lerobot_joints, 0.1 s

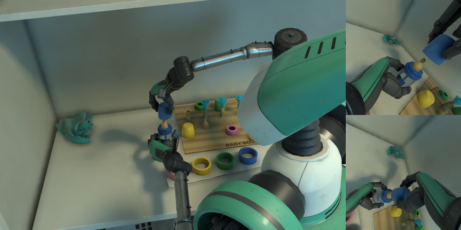R joints 119 44 -110 101 69 -65 54, 586 -166 205, 3 -16 -99, 99 10 1, 38, tips 15 20 124, 23 71 125, 6 73 125, -10 42 56, -22 42 51. L joints 31 -1 -46 82 -22 -32 118, 588 -163 72, 40 -85 -33, -91 -42 0, 46, tips 15 -16 124, 24 -76 125, 6 -76 126, -10 -43 56, -22 -42 51. Torso joints 255. Base. Camera -126 545 883, 56 -60 -57, -76 -65 -6
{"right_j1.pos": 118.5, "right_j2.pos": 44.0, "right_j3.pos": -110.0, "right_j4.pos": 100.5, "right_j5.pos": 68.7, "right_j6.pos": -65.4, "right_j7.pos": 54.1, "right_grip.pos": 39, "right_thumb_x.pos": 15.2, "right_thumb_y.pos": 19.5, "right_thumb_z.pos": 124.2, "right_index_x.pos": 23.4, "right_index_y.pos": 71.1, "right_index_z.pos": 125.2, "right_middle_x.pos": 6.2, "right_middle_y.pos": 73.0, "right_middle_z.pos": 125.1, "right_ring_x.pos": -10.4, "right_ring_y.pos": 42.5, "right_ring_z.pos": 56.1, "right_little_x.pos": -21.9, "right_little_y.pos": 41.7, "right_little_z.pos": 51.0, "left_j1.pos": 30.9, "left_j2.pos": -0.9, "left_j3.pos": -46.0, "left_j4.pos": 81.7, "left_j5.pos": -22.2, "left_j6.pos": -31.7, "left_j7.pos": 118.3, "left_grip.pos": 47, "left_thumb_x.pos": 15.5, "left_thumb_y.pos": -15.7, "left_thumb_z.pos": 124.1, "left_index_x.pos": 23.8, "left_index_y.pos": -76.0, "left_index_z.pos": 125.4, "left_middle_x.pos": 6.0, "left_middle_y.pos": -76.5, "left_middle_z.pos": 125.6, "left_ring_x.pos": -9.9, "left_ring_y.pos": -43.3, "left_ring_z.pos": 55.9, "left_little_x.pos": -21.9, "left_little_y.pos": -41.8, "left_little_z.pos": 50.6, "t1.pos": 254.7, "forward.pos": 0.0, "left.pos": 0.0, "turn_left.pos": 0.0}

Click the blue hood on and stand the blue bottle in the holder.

{"right_j1.pos": 118.2, "right_j2.pos": 43.6, "right_j3.pos": -109.8, "right_j4.pos": 100.4, "right_j5.pos": 68.7, "right_j6.pos": -65.5, "right_j7.pos": 54.4, "right_grip.pos": 24, "right_thumb_x.pos": 16.3, "right_thumb_y.pos": 39.8, "right_thumb_z.pos": 120.0, "right_index_x.pos": 22.4, "right_index_y.pos": 61.4, "right_index_z.pos": 123.2, "right_middle_x.pos": 5.9, "right_middle_y.pos": 63.1, "right_middle_z.pos": 122.1, "right_ring_x.pos": -10.6, "right_ring_y.pos": 42.7, "right_ring_z.pos": 55.8, "right_little_x.pos": -21.2, "right_little_y.pos": 40.8, "right_little_z.pos": 51.8, "left_j1.pos": 30.8, "left_j2.pos": -1.0, "left_j3.pos": -46.0, "left_j4.pos": 81.0, "left_j5.pos": -22.2, "left_j6.pos": -31.6, "left_j7.pos": 118.4, "left_grip.pos": 32, "left_thumb_x.pos": 17.0, "left_thumb_y.pos": -60.6, "left_thumb_z.pos": 108.1, "left_index_x.pos": 21.3, "left_index_y.pos": -53.0, "left_index_z.pos": 119.4, "left_middle_x.pos": 5.2, "left_middle_y.pos": -54.6, "left_middle_z.pos": 118.4, "left_ring_x.pos": -10.1, "left_ring_y.pos": -43.5, "left_ring_z.pos": 55.8, "left_little_x.pos": -21.5, "left_little_y.pos": -41.8, "left_little_z.pos": 50.6, "t1.pos": 254.5, "forward.pos": 0.0, "left.pos": 0.0, "turn_left.pos": 0.0}
